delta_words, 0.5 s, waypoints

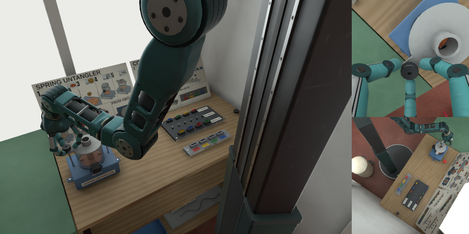R -387 594 615, 0 100 1, 77 0 -63, 35, tips 0 -26 152, 23 13 152, -23 13 152. Base. Camera 759, 0 60 80, 100 0 0

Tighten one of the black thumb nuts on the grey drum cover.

R right 0 tipaway 0 close 8t500504501i497498500m504498500 B500500500
